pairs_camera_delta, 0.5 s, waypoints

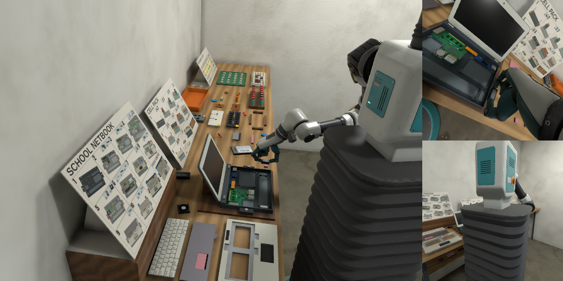R 224 92 1337, 2 87 50, -99 -6 14, 18, tips 17 24 107, 17 68 108, 7 45 63, -10 42 56, -22 41 51. Base. Camera 810, 3 -87 -50

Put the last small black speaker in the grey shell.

position x=-3 y=+30 z=+12 rotation rx=-3.9 ry=-0.9 rz=-0.7 grip=-15 thumb thumb_x=+1 thumb_y=+11 thumb_z=-3 index index_x=+2 index_y=-11 index_z=-4 middle middle_x=+0 middle_y=+0 middle_z=+0 ring ring_x=+0 ring_y=+0 ring_z=+0 little little_x=+1 little_y=+0 little_z=+0 | base forward=+0 left=+0 turn_left=+0.0
